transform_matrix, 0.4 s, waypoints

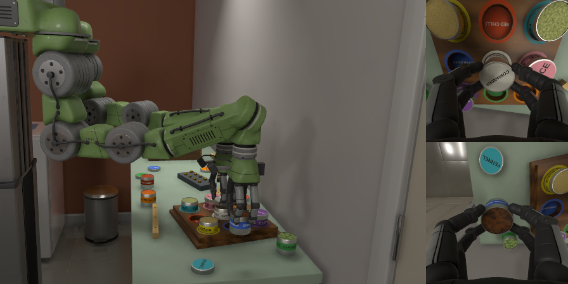R 515 -380 135, 0 0 -100, 0 100 0, 35, tips 18 -25 146, 18 26 147, -18 27 146, -18 -27 146. L 533 -137 86, 0 0 -100, -17 99 0, 42, tips 18 29 146, 18 -29 146, -18 -30 146, -18 31 146. Base. Camera 228 -1262 515, 22 95 -21, 97 -22 4
right matrix: -1.000 0.000 0.001 0.515 0.000 1.000 0.000 -0.380 -0.001 0.000 -1.000 0.135; gripper: 0.035; thumb: 0.018 -0.025 0.146; index: 0.018 0.026 0.147; middle: -0.018 0.027 0.146; ring: -0.018 -0.027 0.146
left matrix: -0.986 -0.166 0.000 0.533 -0.166 0.986 0.004 -0.137 -0.001 0.004 -1.000 0.086; gripper: 0.042; thumb: 0.018 0.029 0.146; index: 0.018 -0.029 0.146; middle: -0.018 -0.030 0.146; ring: -0.018 0.031 0.146
base: 0.000 0.000 0.000

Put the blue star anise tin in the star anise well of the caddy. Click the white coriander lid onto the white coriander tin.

right matrix: -1.000 -0.001 -0.007 0.515 -0.001 1.000 0.005 -0.380 0.007 0.005 -1.000 0.135; gripper: 0.021; thumb: 0.018 -0.016 0.143; index: 0.019 0.013 0.143; middle: -0.017 0.014 0.143; ring: -0.017 -0.013 0.142
left matrix: -0.986 -0.166 0.000 0.533 -0.166 0.986 0.004 -0.139 -0.001 0.004 -1.000 0.068; gripper: 0.028; thumb: 0.019 0.021 0.144; index: 0.019 -0.017 0.143; middle: -0.017 -0.017 0.143; ring: -0.017 0.018 0.143
